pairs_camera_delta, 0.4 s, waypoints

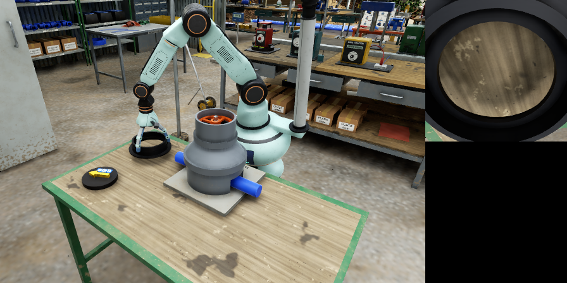R -289 -2 1338, -1 87 49, -99 5 -11, 142, tips 0 -85 144, 74 43 143, -71 41 145. Base. Camera 732, 1 -87 -49

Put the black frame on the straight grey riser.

position x=+20 y=-37 z=-55 rotation rx=-0.1 ry=-0.4 rz=+0.0 grip=-4 thumb thumb_x=+0 thumb_y=+28 thumb_z=+7 index index_x=-42 index_y=-24 index_z=+8 middle middle_x=+40 middle_y=-23 middle_z=+6 | base forward=+0 left=+0 turn_left=+0.0
